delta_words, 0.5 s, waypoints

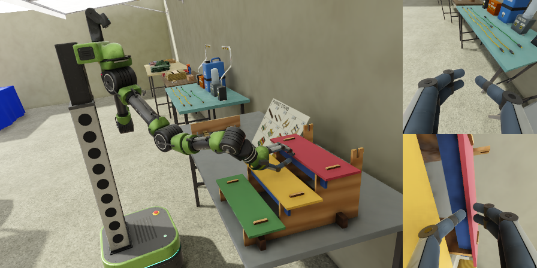R 266 471 933, 96 17 23, 16 -99 4, 12, tips 0 -16 145, 12 14 147, -12 13 146. L -531 419 2190, 16 57 81, 98 0 -19, 19, tips 0 18 146, 12 -18 146, -12 -17 147. Base. Camera 692, -4 35 94, 99 12 0

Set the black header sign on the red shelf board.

R left 3 down 1 tipaway 0 open 2t500501501i500501500m500502501 L right 0 close 1t500500500i500500500m500500500 B500500500
